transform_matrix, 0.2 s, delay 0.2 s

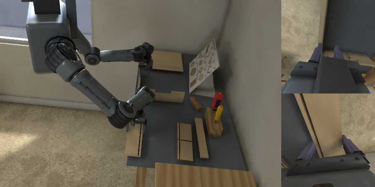R 408 -190 46, 0 0 -100, -95 32 0, 85. L 567 235 130, 0 0 -100, 95 -31 0, 42. Base. Camera 64 -1277 1192, 24 76 -61, 97 -25 8
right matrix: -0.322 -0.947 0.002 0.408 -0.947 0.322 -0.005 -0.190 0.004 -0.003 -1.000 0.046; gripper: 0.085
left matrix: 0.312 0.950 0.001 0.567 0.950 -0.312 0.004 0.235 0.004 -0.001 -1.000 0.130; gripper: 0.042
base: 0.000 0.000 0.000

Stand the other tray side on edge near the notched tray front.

right matrix: -0.322 -0.947 0.002 0.409 -0.947 0.322 -0.005 -0.189 0.004 -0.004 -1.000 0.047; gripper: 0.075
left matrix: 0.312 0.950 0.002 0.569 0.950 -0.312 0.006 0.236 0.007 0.000 -1.000 0.131
base: 0.021 0.050 -0.158
